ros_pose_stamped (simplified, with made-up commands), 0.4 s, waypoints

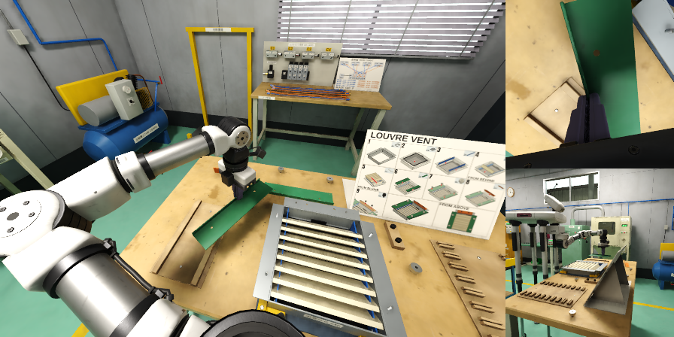R 656 47 116, 1 1 -100, -68 -73 -1, 3. Base. Head 0 39. Camera 256 0 549, 78 0 -63, 0 -100 0
pose: {position: {x: 0.6555, y: 0.0466, z: 0.1159}, orientation: {x: -0.930, y: 0.368, z: -0.004, w: 0.005}}
gripper: {position: 0.0025}
base: {forward: 0.0000, left: 0.0000, turn_left: 0.000}
head: {pan: -0.001, tilt: 0.681}

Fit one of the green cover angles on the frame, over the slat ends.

pose: {position: {x: 0.5885, y: 0.0143, z: 0.1114}, orientation: {x: -0.990, y: 0.143, z: -0.003, w: 0.001}}
gripper: {position: 0.0004}
base: {forward: -0.0001, left: -0.0002, turn_left: 0.000}
